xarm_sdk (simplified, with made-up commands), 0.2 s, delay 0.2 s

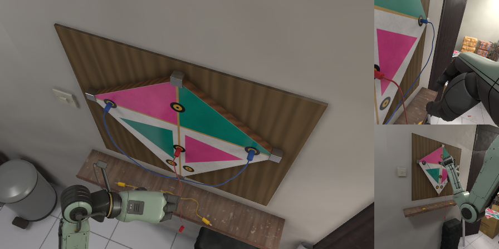R 515 -200 1157, 47 -29 -84, -4 -95 30, 15, tips 19 32 149, 20 81 150, 8 52 90, -13 48 80. Camera 204 -341 2106, 50 14 -85, 26 -97 0
arm.set_servo_cartesian([514.9, -199.6, 1156.6, 160.0, -27.2, 6.8])
arm.set_gripper_position(112)
arm.move_thumb(19.2, 32.3, 148.9)
arm.move_index(20.5, 80.6, 150.1)
arm.move_middle(8.1, 52.5, 89.5)
arm.move_ring(-13.4, 48.1, 79.7)

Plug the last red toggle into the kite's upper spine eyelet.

arm.set_servo_cartesian([485.7, -205.7, 1060.5, 166.4, -24.9, 3.2])
arm.set_gripper_position(110)
arm.move_thumb(19.3, 32.1, 148.9)
arm.move_index(20.4, 80.4, 150.1)
arm.move_middle(8.1, 52.6, 89.2)
arm.move_ring(-13.4, 48.0, 79.1)
